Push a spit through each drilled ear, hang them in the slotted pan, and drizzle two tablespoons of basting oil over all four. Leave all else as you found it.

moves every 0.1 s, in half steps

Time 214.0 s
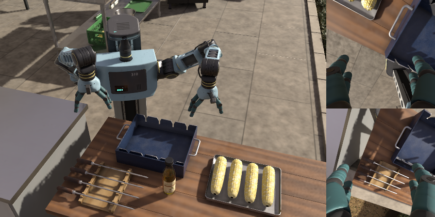C539 R430692491500600500599500515111t519434631i519566631m481566631r481434631e394673549 L546716511500600500401500485112t519566631i519434631m481434631r481566631e556683584

R498500502 L498498502
hold
hold
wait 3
L496498504
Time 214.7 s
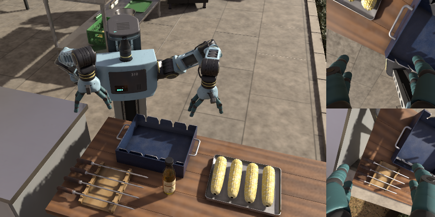C539 R430692491500600500599500515111t519434631i519566631m481566631r481434631e395673548 L546716511500600500401500485112t519566631i519434631m481434631r481566631e556683584

hold
hold
L498498504
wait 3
R498498504 L498496502
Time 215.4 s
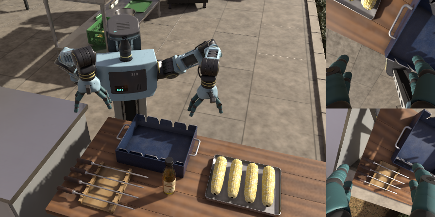C539 R430692491500600500599500515111t519434631i519566631m481566631r481434631e395673548 L546716511500600500401500485112t519566631i519434631m481434631r481566631e556683584

R498492504e502494498 L498492502e498494496
R498484504e502488498 L498484502e498486496
R498476502e500478498 L498476502e498476498
R498470502e502470498 L498468502e498468498
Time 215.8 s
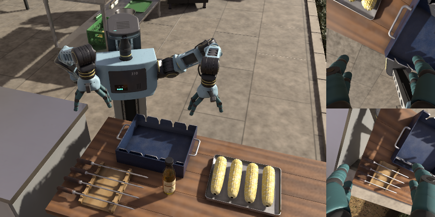C539 R430689491500600500599500515111t519434631i519566631m481566631r481434631e395671548 L546714511500600500401500485112t519566631i519434631m481434631r481566631e556681584

R498462502e502462498 L498460502e498460498
R498454504e502456498 L498452502e498454496
R498444504e506452496 L498444502e498450496
R496438504e510450496 L498436502e496446496
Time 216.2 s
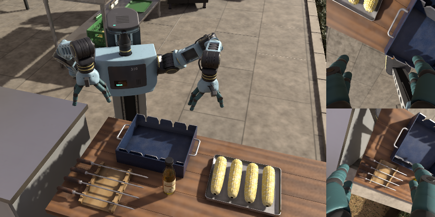C539 R430682491500600500599500515111t519434631i519566631m481566631r481434631e395664549 L546706511500600500401500485112t519566631i519434631m481434631r481566631e556673584

R496434502e520446500 L498434502e494444494
R498438502e518446502 L498436502e494444496
R498442502e510448500 L498442502e498446496
R498444504e506448498 L498444504e498446498
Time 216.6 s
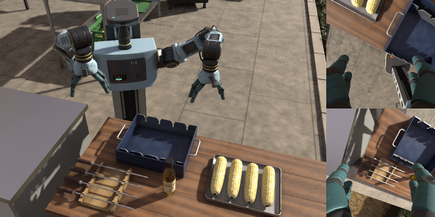C539 R430671491500600500599500515111t519434631i519566631m481566631r481434631e397655549 L546695511500600500401500485112t519566631i519434631m481434631r481566631e555664584

R498446502e504448498 L498444502e498446498
R498446502e504448498 L498444502e498446498
R498446502e504448498 L498444502e498446496
R498448504e498450496 L498446502e500448496
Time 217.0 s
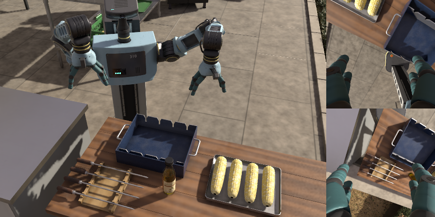C539 R430662491500600500599500515111t519434631i519566631m481566631r481434631e397645549 L546686511500600500401500485112t519566631i519434631m481434631r481566631e555654584

R498446504e502450496 L498446502e498446496
R498448504e498450496 L498446502e498446498
R496446502e504448498 L498444502e498446498
R496446502e500450496 L498446504e498446498
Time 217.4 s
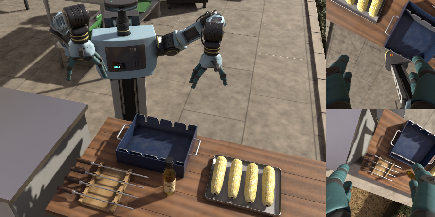C539 R430653491500600500599500515111t519434631i519566631m481566631r481434631e397636549 L546677511500600500401500485112t519566631i519434631m481434631r481566631e555645584

R498444504e506448498 L496444504e498446496
R498446504e504450496 L498444504e498448496
R498448504e502450496 L498444502e498448496
R496446502e506450498 L498444502e498448496
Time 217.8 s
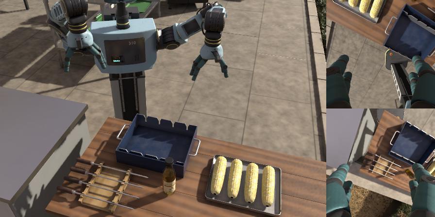C539 R430643491500600500599500515111t519434631i519566631m481566631r481434631e397627549 L546667511500600500401500485112t519566631i519434631m481434631r481566631e555636584

R496446502e504450498 L498446502e498446496
R498446504e502450496 L496446502e498446496
R498446504e502448498 L498446502e498446496
R498444504e506448498 L498442502e498446496
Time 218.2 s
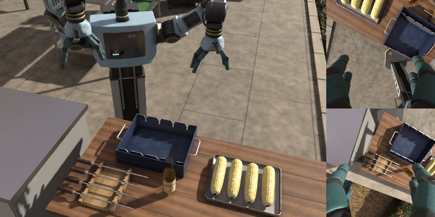C539 R430634491500600500599500515111t519434631i519566631m481566631r481434631e397617549 L546658511500600500401500485112t519566631i519434631m481434631r481566631e555627584

R498446504e504448496 L498444504e498446496
R498444504e504450496 L498444504e498446496
R496446504e504450496 L498444504e498446496
R496448502e502450496 L496446502e498448496
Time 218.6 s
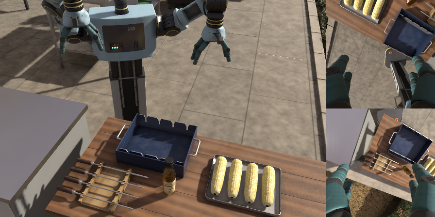C539 R430625491500600500599500515111t519434631i519566631m481566631r481434631e397608549 L546649511500600500401500485112t519566631i519434631m481434631r481566631e555617584

R496448504e500452494 L496448502e498448496
R498446504e506450496 L496446502e498446496
R498446504e504450496 L498444502e498446496
R498446504e504450496 L498442504e498446496
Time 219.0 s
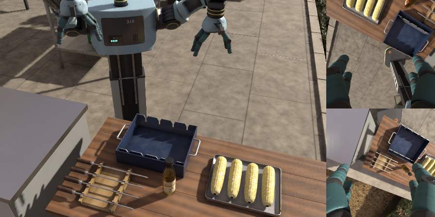C539 R430616491500600500599500515111t519434631i519566631m481566631r481434631e397599549 L546640511500600500401500485112t519566631i519434631m481434631r481566631e555608584

R498446504e502450496 L498444504e498446496
R496444504e504448498 L498444504e498446496
R496446504e504448496 L498444502e498446496
R496446504e504450496 L498444502e498446496
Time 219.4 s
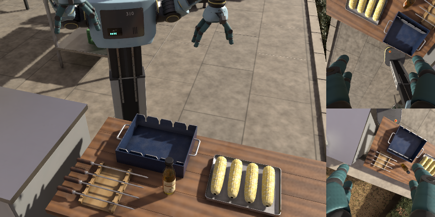C539 R430606491500600500599500515111t519434631i519566631m481566631r481434631e397590549 L546630511500600500401500485112t519566631i519434631m481434631r481566631e555599584

R496446504e504450496 L498446502e498446496
R498450502e498452494 L496448502e498448496
R498454504e490452492 L496454504e502448498
R498464504e486456494 L498462504e502454498
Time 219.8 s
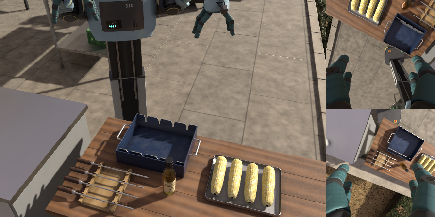C539 R430598491500600500599500515111t519434631i519566631m481566631r481434631e396581549 L546622511500600500401500485112t519566631i519434631m481434631r481566631e556590584

R496470504e492464496 L498470504e502464498
R496480504e500478498 L498478504e498478496
R496486504e504490498
Re506500496
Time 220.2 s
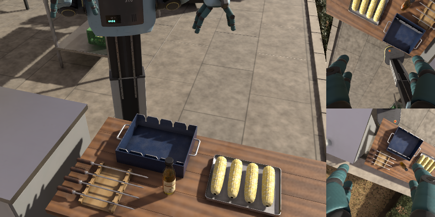C539 R430594491500600500599500515111t519434631i519566631m481566631r481434631e394575549 L546618511500600500401500485112t519566631i519434631m481434631r481566631e556585584

L498496502
hold
hold
R496500504
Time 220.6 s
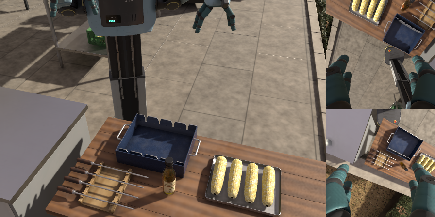C539 R430594491500600500599500515111t519434631i519566631m481566631r481434631e394575549 L546618511500600500401500485112t519566631i519434631m481434631r481566631e556585584

hold
B500505500
B499516500
B498530499
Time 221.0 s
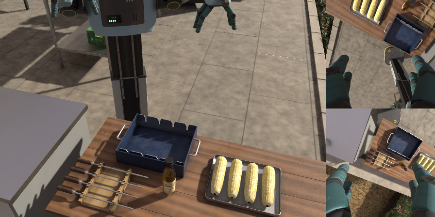C539 R431594491501600500599499515111t519434631i519566631m481566631r481434631e397575549 L548617512501600500401501485112t519566631i519434631m481434631r481566631e558585585

B497541499
B497548500
B497549500
B497544500
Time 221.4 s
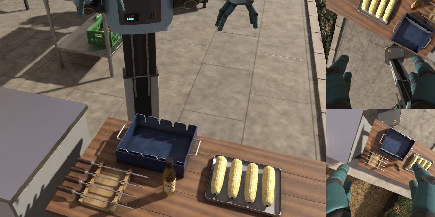C539 R454593496499600500599501515111t519434631i519566631m481566631r481434631e415575553 L570618517499600500401499485112t519566631i519434631m481434631r481566631e576585589

B497534499
B498520500
B501508499
B505505495
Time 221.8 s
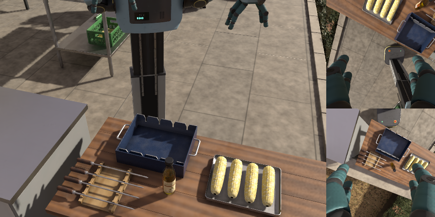C539 R459593498500600500599500515111t519434631i519566631m481566631r481434631e423575555 L576618518500600500401500485112t519566631i519434631m481434631r481566631e585584590

B510510488
B516518481
B523525475
B528532470
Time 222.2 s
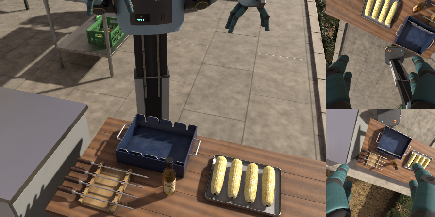C539 R459594493500600500600500509111t519434631i519566631m481566631r481434631e428576553 L577617506500600500400500491112t519566631i519434631m481434631r481566631e591585580

B533537464
B537541459
B542545454
B545548451
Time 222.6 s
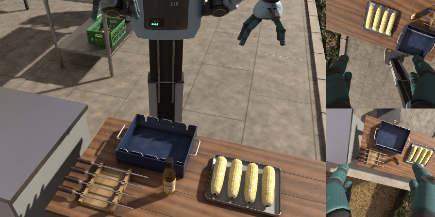C539 R464594482500600500600500497111t519434631i519566631m481566631r481434631e438576546 L582618481500600500400500503112t519566631i519434631m481434631r481566631e603585555

B548550448
B550552446
B552554444
B552555444
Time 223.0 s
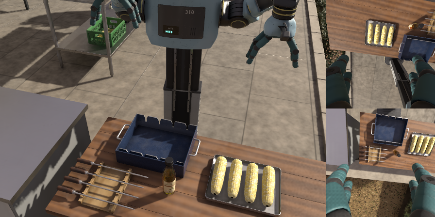C539 R465594468500600500598500482111t519434631i519566631m481566631r481434631e450576536 L582618449500600500402500518112t519566631i519434631m481434631r481566631e614585519

B551554445
B549553446
B548551448
B545548451
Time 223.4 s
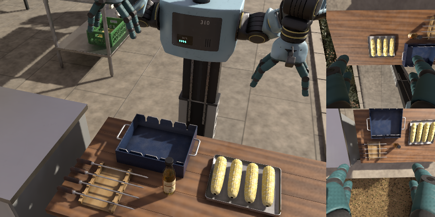C539 R465594454500600500594500467111t519434631i519566631m481566631r481434631e460575524 L578618418500600500406500533112t519566631i519434631m481434631r481566631e620584482

B542544455
B537540459
B533535464
B527530469
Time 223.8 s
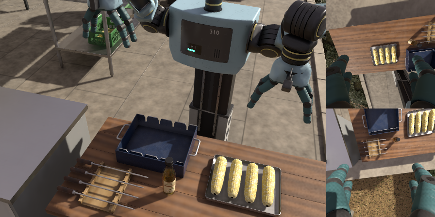C539 R463594444500600500590500456111t519434631i519566631m481566631r481434631e466575514 L571618395500600501410500544112t519566631i519434631m481434631r481566631e621584453

B522525475
B516519482
B510511489
hold
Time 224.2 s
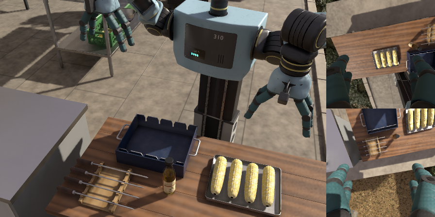C539 R463594440500600500588500452111t519434631i519566631m481566631r481434631e469575509 L568618385500600501412500548112t519566631i519434631m481434631r481566631e620584439

hold
hold
R490528514500490500500t500512500i500488500m500488500r500512500 L506522516t500488500i500512500m500512500r500488500
R482562514500480500500 L518552522500498500500
